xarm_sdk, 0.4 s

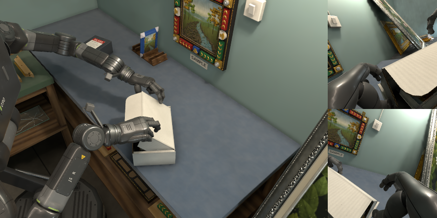R 513 -127 190, 36 35 -86, 89 14 43, 55, tips 15 12 125, 23 82 126, 7 82 125, -10 41 64, -22 40 58. L 557 105 107, 32 -49 -81, -85 23 -47, 55, tips 15 -16 124, 24 -86 126, 6 -85 125, -10 -41 65, -21 -40 59. Base. Camera 494 -769 928, 9 71 -70, 99 -13 0
right.set_servo_cartesian([512.9, -127.4, 189.7, 153.4, -15.4, 106.5])
right.set_gripper_position(484)
right.move_thumb(14.7, 12.3, 124.5)
right.move_index(23.5, 82.2, 125.5)
right.move_middle(6.7, 81.7, 125.3)
right.move_ring(-9.6, 40.7, 63.6)
right.move_little(-21.7, 39.7, 57.6)
left.set_servo_cartesian([557.2, 104.6, 106.7, -149.6, -20.0, -116.4])
left.set_gripper_position(483)
left.move_thumb(14.8, -15.6, 123.8)
left.move_index(23.9, -85.8, 125.5)
left.move_middle(6.3, -84.6, 125.0)
left.move_ring(-9.7, -40.8, 65.2)
left.move_little(-21.5, -39.5, 59.0)
base.move(0.0, 0.0, 0.0)

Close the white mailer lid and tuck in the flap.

right.set_servo_cartesian([492.1, -34.3, 198.3, 162.3, -3.2, 102.4])
right.set_gripper_position(503)
right.move_thumb(14.6, 10.9, 124.6)
right.move_index(23.4, 83.1, 125.5)
right.move_middle(6.7, 82.6, 125.2)
right.move_ring(-9.6, 40.7, 65.6)
right.move_little(-21.5, 39.6, 59.5)
left.set_servo_cartesian([557.5, 105.3, 104.0, -149.9, -20.1, -116.3])
left.set_gripper_position(605)
left.move_thumb(15.0, -1.0, 123.8)
left.move_index(23.9, -85.2, 125.6)
left.move_middle(6.2, -84.9, 125.1)
left.move_ring(-9.7, -39.8, 65.8)
left.move_little(-20.7, -39.7, 58.4)
base.move(-0.1, 0.1, 0.0)
